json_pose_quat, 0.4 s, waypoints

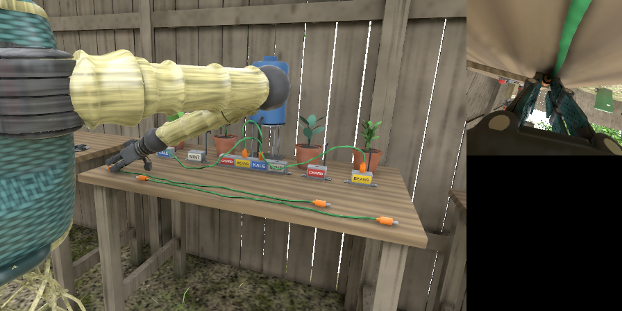R 504 317 31, -25 83 -50, -96 -29 0, 17. Camera -117 -751 377, 76 60 -25, 62 -78 3
{"arm": {"position": [0.504, 0.317, 0.031], "rotation": [0.300, -0.694, 0.517, 0.401], "gripper": 0.017}}

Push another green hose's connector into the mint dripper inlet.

{"arm": {"position": [0.528, 0.306, 0.135], "rotation": [0.316, -0.824, 0.405, 0.239], "gripper": 0.000}}
